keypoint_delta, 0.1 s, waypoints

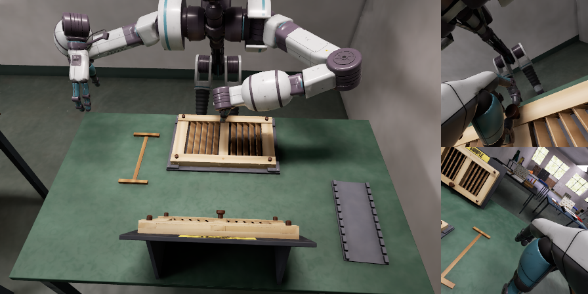R -501 776 921, 0 100 0, -4 0 -100, 119, tips 21 -14 152, 30 130 154, 6 130 155. L 15 1002 1033, 0 100 4, 14 4 -99, 5, tips 10 -40 133, 41 -74 135, 9 -56 86. Base. Camera 1055, 0 76 65, 100 0 0

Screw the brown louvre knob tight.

R500500499500499501501500501t500500500i500500500m500500500 L499501501500499504502500495t498500500i501499500m500500500 B500500500
